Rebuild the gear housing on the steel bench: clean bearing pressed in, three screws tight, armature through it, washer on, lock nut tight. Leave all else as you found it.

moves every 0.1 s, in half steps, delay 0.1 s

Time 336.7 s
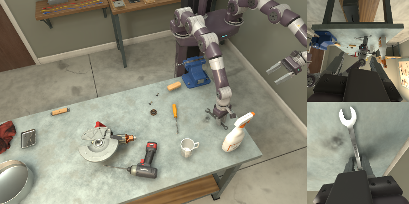C552 R584777431509599486583500556026e562681494 L648721465424563483514490401080e661668534

R499506504500502498500
R500498502500500500500
hold
hold
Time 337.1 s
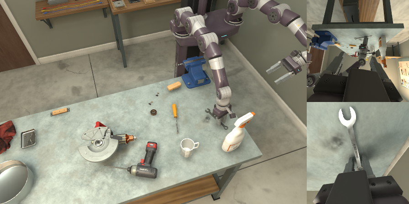C552 R584777431509599486583500556026e562681494 L648721465424563483514490401080e661668534

R497498504
hold
hold
R499498504500502498500
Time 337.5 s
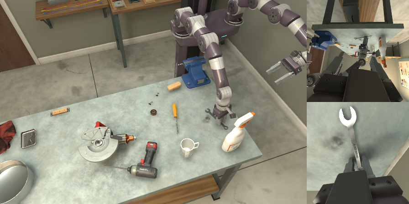C552 R584777431509599486583500556026e562681494 L648721465424563483514490401080e661668534

R499498504500502498474
hold
hold
hold
